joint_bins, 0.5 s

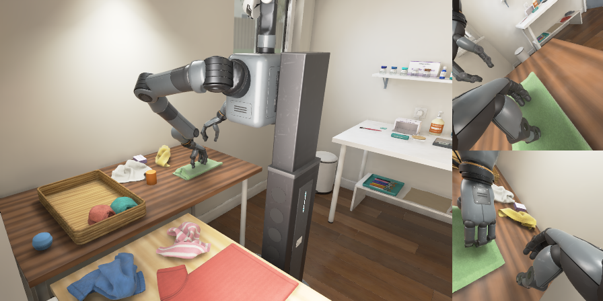R joints 2 36 -24 115 33 -62 2, 515 -184 861, 0 1 -100, 85 53 0, 39, tips 17 19 124, 26 75 125, 6 75 125, -15 75 121. L joints 75 35 -114 96 83 -11 -13, 452 -29 773, 0 1 -100, -1 100 1, 55, tips 17 -10 124, 27 -82 125, 6 -83 125, -16 -83 121. Torso joints 723. Base. Camera -560 910 1378, 61 -70 -36, -75 -66 2

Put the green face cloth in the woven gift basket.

128 128 128 128 128 128 128 104 128 128 128 128 128 128 128 128 128 128 128 128 125 125 127 123 130 129 124 147 128 128 128 128 128 128 128 128 128 128 128 128 128 128 128 128
